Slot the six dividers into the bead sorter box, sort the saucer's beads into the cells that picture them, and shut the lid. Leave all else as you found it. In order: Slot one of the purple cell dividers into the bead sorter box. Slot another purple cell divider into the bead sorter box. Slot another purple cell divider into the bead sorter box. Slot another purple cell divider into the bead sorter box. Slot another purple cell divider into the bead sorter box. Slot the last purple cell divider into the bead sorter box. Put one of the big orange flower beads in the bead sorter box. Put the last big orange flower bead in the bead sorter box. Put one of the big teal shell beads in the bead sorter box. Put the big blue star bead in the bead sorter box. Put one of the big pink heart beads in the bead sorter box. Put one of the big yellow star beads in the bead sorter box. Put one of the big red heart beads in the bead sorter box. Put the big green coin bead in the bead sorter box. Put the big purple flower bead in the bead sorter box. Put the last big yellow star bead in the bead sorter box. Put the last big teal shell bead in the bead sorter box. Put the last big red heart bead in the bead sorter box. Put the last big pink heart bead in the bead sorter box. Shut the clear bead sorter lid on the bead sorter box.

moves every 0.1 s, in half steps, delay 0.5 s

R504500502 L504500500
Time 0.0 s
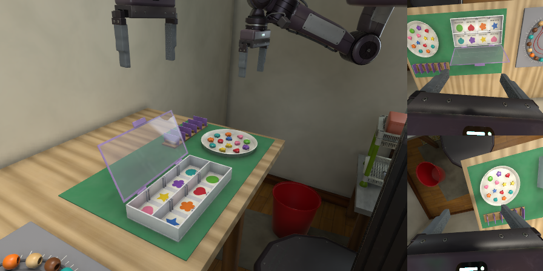C526 R540548464500600500440500420110e627527474 L474529390500600500440500420110e518430338

hold
L504500500500498500500
R504502500 L505502496
L505502494503496499500
L505502491503492499500e506508489
L507506488504490497500e506510489
L507506488504488497500e506518485
L509510487506486497500e509518482
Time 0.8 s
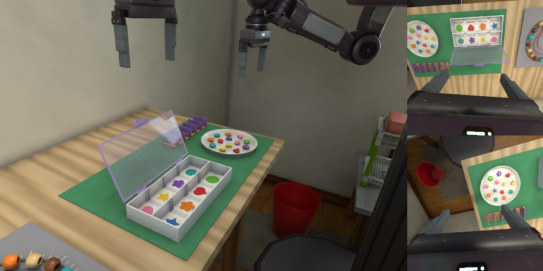C526 R540548464500600501440501420110e627527474 L474529389500600500441500420110e518430338

L511512488506486497500
L513514489507486495500
L518516491508486493500e509528482
L521520495510484494500
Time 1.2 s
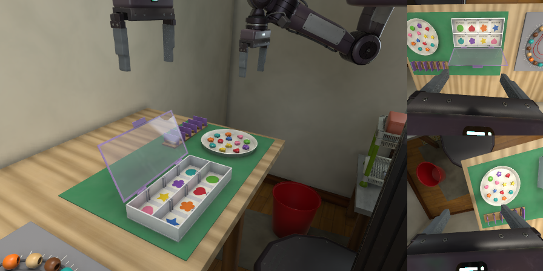C526 R540548464500600501440501420110e627527474 L474530387501600502445503416110e520432335

L522522500511484492500
L525526509512486490500e504540488
L526528516513488489500e501552489
L530530525513488489500e500556491
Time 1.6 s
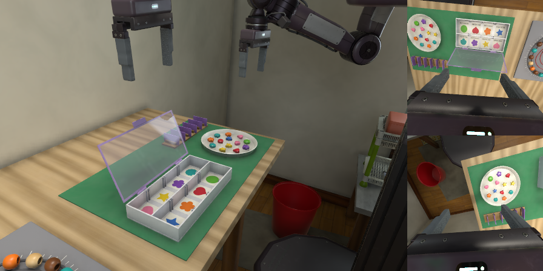C526 R540548464500600501440501420110e627527474 L476533384504600508455509411110e523436330

L530532534513490489500e497560494
L531532544514492487500
L534530552512494486500
L534526561512498486500e485560515
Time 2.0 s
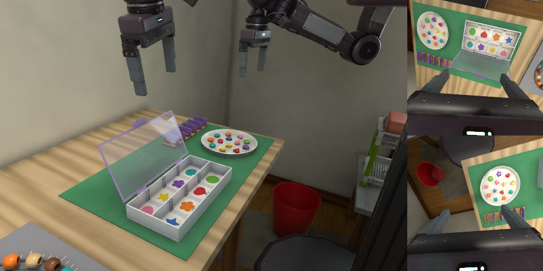C526 R540548464500600501440501420110e627527474 L480538385509598517467520408110e525441327

L537524567512500486500e479552523
L536518578513502489500e476548528
L538516579511504488500e473544533
L535512575508508489500e471536539
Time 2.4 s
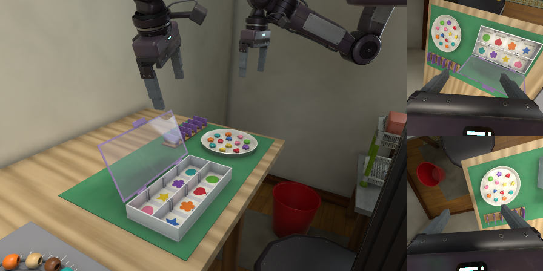C526 R540548464500600501440501420110e627527474 L484544391516595527475530408110e525452326

L532508576505510491500e468526544
L531506575503510495500e466520548
L527504573499510497500e464508551
L524502567496510498500e465502554
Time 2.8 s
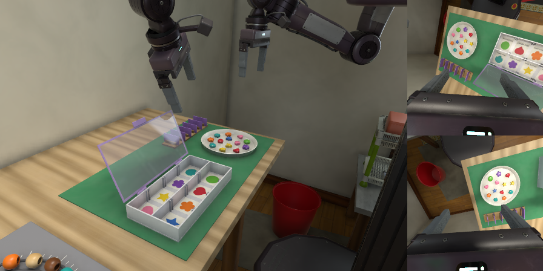C526 R540548464500600501440501420110e627527474 L491549406526590535479541411110e521462330

L519500562495510502500e468496553
L515500553493510505500e467488555
L507496547491510509500e470478552
L500494538490510511500e474472550
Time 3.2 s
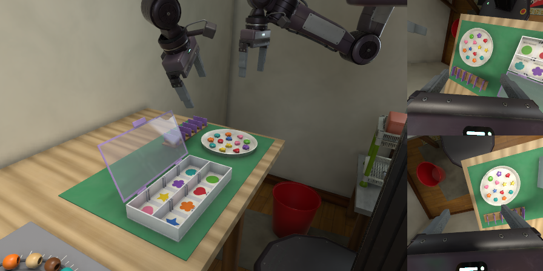C526 R540548464500600501440501420110e627527474 L499552424535586537476546415110e515468339

L495494531489510512500e477468549
L490492524488508514500e482464543
L482490518487506516500e483460541
L477488513486506518500e487458538
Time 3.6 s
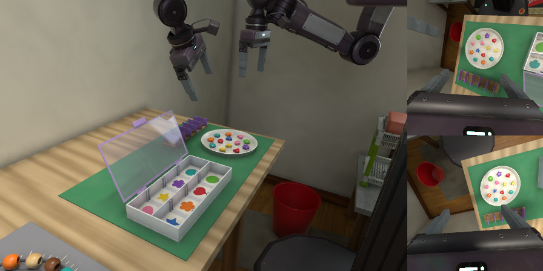C526 R540548464500600501440501420110e627527474 L501552437536588530468542415110e507468352

L473486508486504518500e492460532
L470484502489502517500e497456523
L469484499489502517500e499462520
L467482498489502517500e500464518
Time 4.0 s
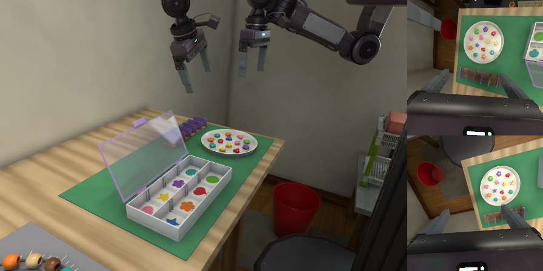C526 R540548464500600501440501420110e627527474 L499550443529594520459531414110e501460364

L471482496490500515500e502470514
L472482497493500514500e503472504
L475484496493500512500e504474502
L480486496494498511500e503484504
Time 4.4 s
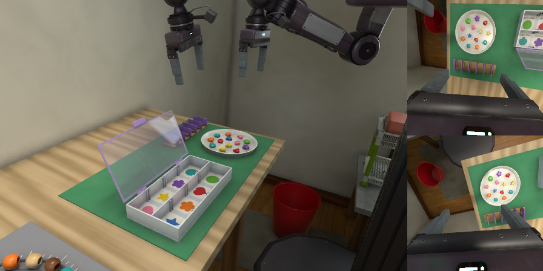C526 R540548464500600501440501420110e626527474 L493547445518598511454518413110e499450373

L486488497495498509500e502490501
L490492497497500505500e502492496
L496496500498500504500
hold
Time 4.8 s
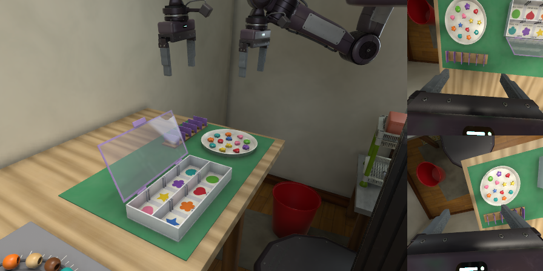C526 R540548464500600501440501420110e627527474 L484543444506600503452506413110e499442378

hold
hold
hold
hold
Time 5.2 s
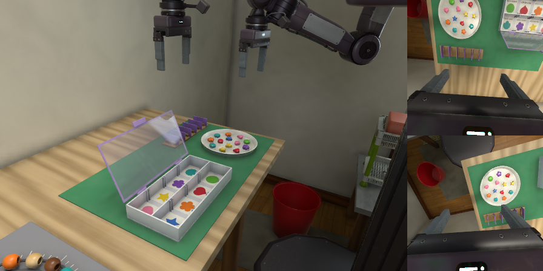C526 R540548464500600501440501420110e627527474 L481540443501600500452500412110e500438381

L508502502
hold
L506500501
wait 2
R511496510501502503500 L503526499500500500460e495530488
R517490523503506506500 L502554496500500500460e492550489
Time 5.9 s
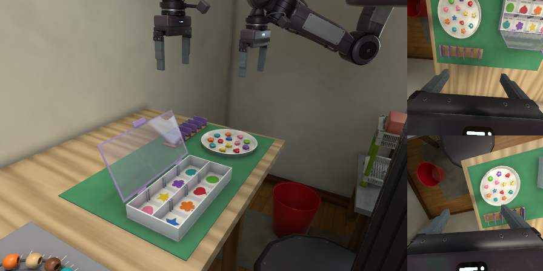C526 R540548464500600501440501420110e627527474 L481540443500600500452500412110e500438381

R527482539506512510500e504500514 L499580493500500500460e493554496
R537474554510516512500e516502508 L499594493e494562499
R545466564510518515500e524502519 L500602491500500500460e496570500
R548462568512520515500e524498544 L500602491502500501460
R545462564510520515500e520494551 L497600492502500501460
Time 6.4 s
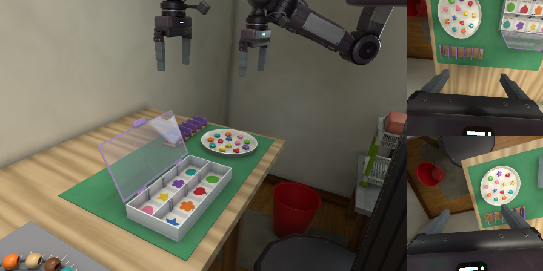C526 R540547465499600501440500420110e627527475 L481542443500600500452500412110e500440381

R541468560509518514500e513494543 L497596492499500502460
R531478544506512510500 L499580493499500502468
R522486527506508505500 L500556496
R511494513 L502528496
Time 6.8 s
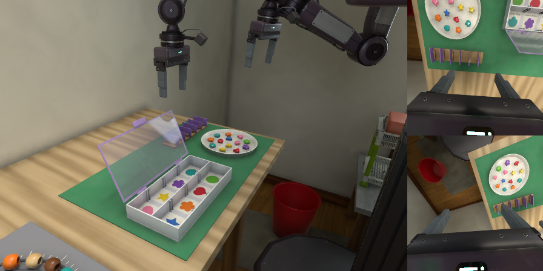C526 R547541476491599508431500427110e636528478 L480562441501600500452500412079e498452383

hold
L504500500
R504502502
L504504502
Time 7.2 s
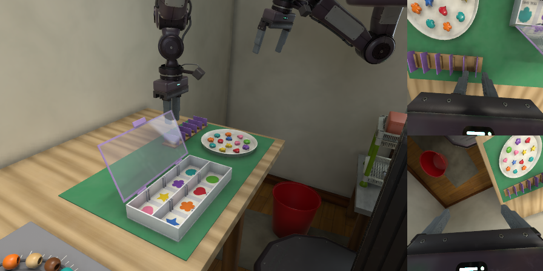C526 R555534488482597517423497437110e646527486 L479583439500600499452499412021e499464388

L502524501
L500542500
L503540499
L504524500
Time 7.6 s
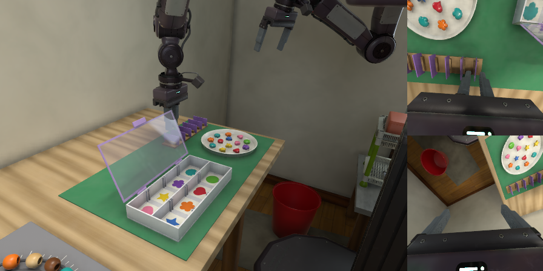C526 R556532490482596519422498438110e647527487 L479586439500600500452500412018e500466389

L504510502502500501500
hold
hold
L504500500500500500482
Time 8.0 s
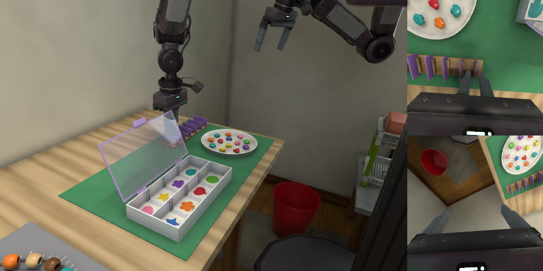C526 R556532490482596519422498438110e647527487 L478591439500600500452500412018e500469391

hold
hold
hold
hold
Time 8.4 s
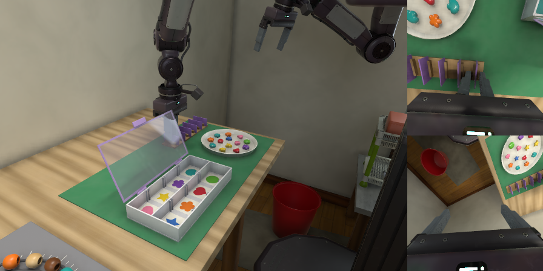C526 R556532490482596519422498438110e647527487 L478595439500600500452500412018e501472391

hold
hold
hold
L504476500
L505448498e491468475
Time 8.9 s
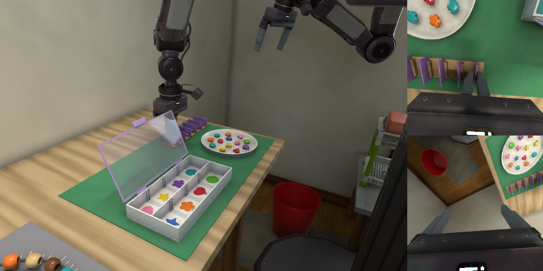C526 R556532490482596519422498438110e647527487 L478595439500600500452500412002e501472391

L516428490e488450462
L533426477e492458437
L554452458e501482412
L572482441501500503500
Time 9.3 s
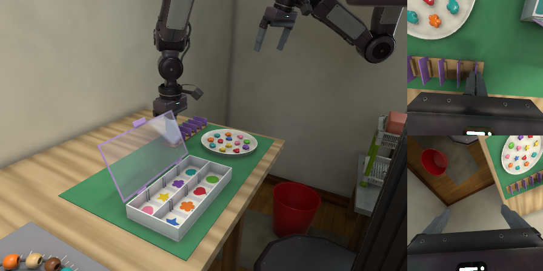C526 R556532490482596519422498438110e647527487 L478594438500600500452500412001e501472391

L580496434
L577500432501500503500
L563506423503500504500
L544508412503500504500e540504394
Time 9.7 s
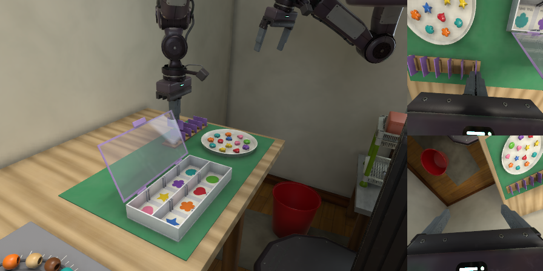C526 R556533490482597519422498438110e647527487 L482580436500600501452500412001e499462383

L514510405501500503500
L486512402501500503500
L468514406501500503500
L459514411501500503500
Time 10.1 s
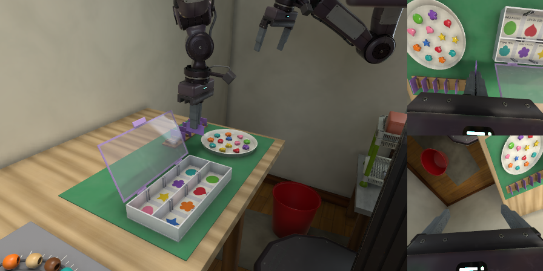C526 R556532490482596519422498438110e647527487 L499578420497600502452501412001e501462365

L453512414502500505500
L451512413502498505500
L453512412503498504500
L456510416503500504500
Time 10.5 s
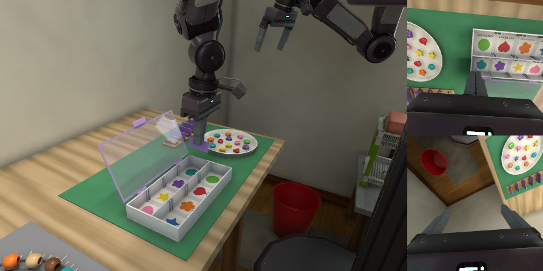C526 R556532489482596519422498438110e647527487 L500580402495600504452501412001e510461345

L466508432
L476506451501500503500
L487504477
hold
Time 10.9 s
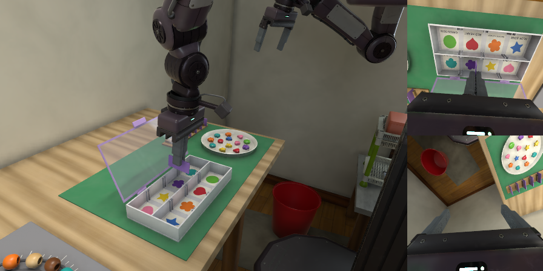C526 R556532490482596519422498438110e647527487 L488583379492600505452500412001e519459332

hold
hold
L504508502
L504516502
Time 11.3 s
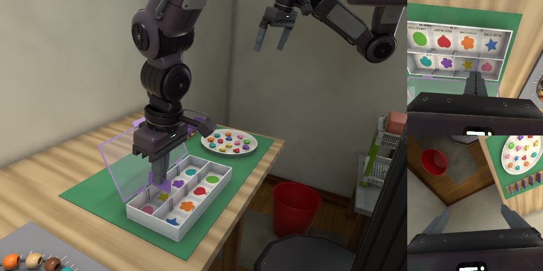C526 R556532490482596519422498438110e647527487 L480585365490599506452501412001e523458327

L505516498
L508514497497500501500
L506512501496500498500
L504514502497500494500
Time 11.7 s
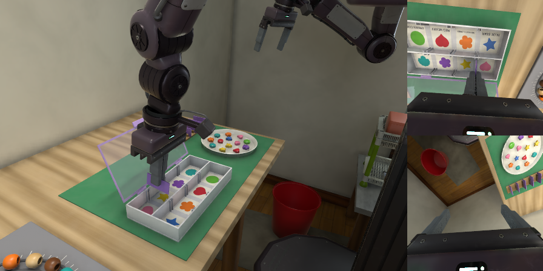C526 R556532490482596519422498438110e647527487 L480585366489599506452501412001e524458327

L502520501493500487500
L501526503492500485500
L503526504494498490500
L504522502497498494500
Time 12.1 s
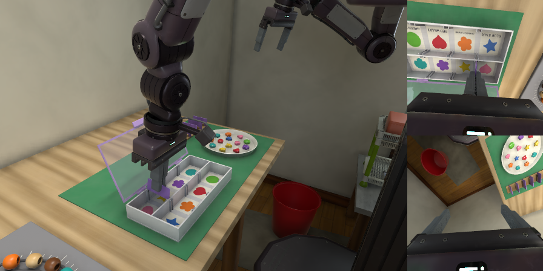C526 R556532490482596519422498438110e647527487 L480588365489599505452500412001e522459329

L504512502
hold
hold
hold
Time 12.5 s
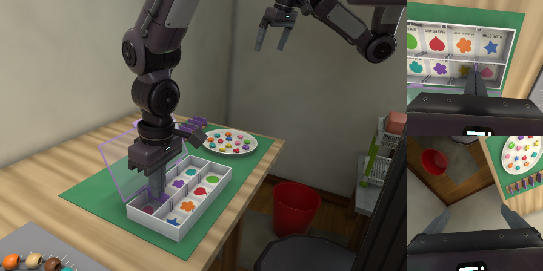C526 R556532490482596519422498438110e647527487 L480593366498600501452500412001e516461335

L504504500500500500517
hold
hold
hold
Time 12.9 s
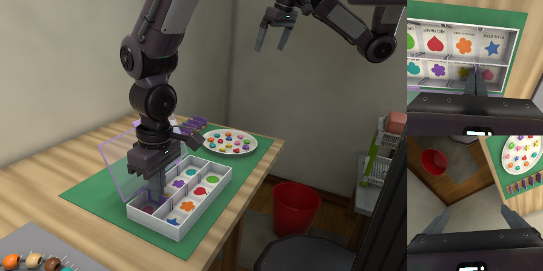C526 R557532490482596519422498438110e647527487 L480595366500600500452500412001e514463338

hold
hold
L504494502
L505472503
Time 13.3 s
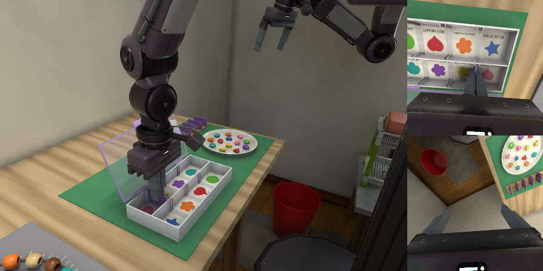C526 R556532490482596519422498438110e647527487 L480595366500600500452500412001e514463338

L508450506
L520444531
L535450563
L543466586
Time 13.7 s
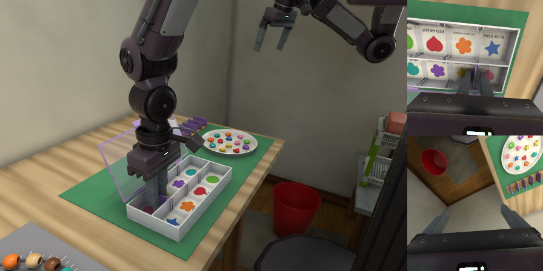C526 R556532490482596519422498438110e647527487 L480596366500600500452500412018e514463338

L546482594
L546490597
L547490595
L546488597
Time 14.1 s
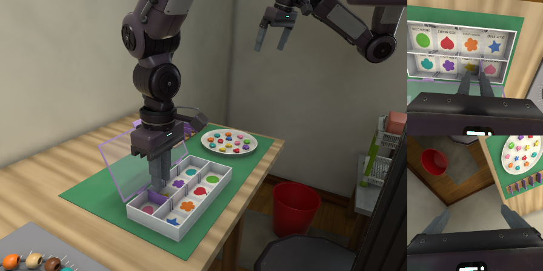C526 R556532489482596519422498438110e647527487 L482585371500600500452500412018e517460334

L545488596
L531490600
L516492603e468514574
L493494603e471510582
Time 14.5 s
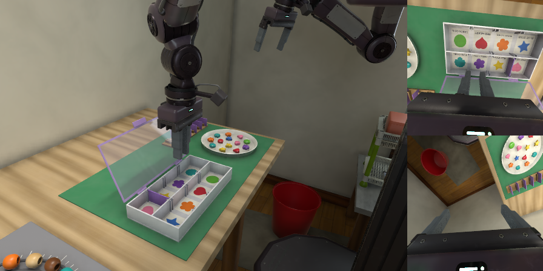C526 R556533490482597519422498438110e647527487 L491581391500600500452500412018e513461339

L475496600
L458498593
L449500588
L447512583
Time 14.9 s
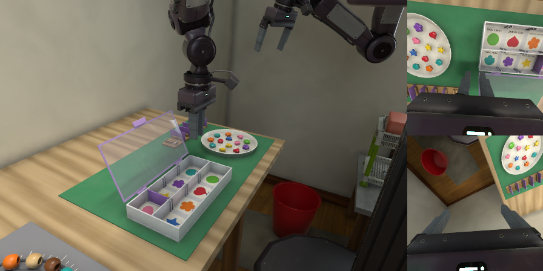C526 R556532490482596519422498438110e647527487 L499579410500600500452500412018e506465352

L453524572e501518580
L472538544
L492544516
L504532497
